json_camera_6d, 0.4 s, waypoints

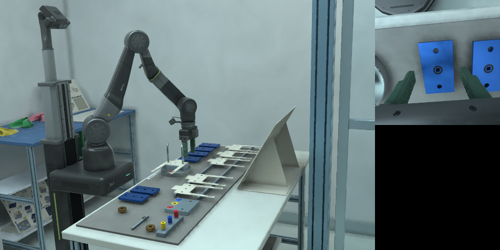R 8 130 1937, 4 98 21, 41 -21 89, 72. Base. Camera 585, -4 -98 -21
{"arm": {"position": [0.008, 0.130, 1.937], "rotation": [-0.909, -0.051, 0.413, 0.414, -0.206, 0.887], "gripper": 0.072}, "base": [0.000, 0.000, 0.000]}

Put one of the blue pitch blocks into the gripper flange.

{"arm": {"position": [0.009, 0.151, 1.941], "rotation": [-0.909, -0.053, 0.412, 0.414, -0.203, 0.887], "gripper": 0.032}, "base": [0.000, 0.000, 0.000]}
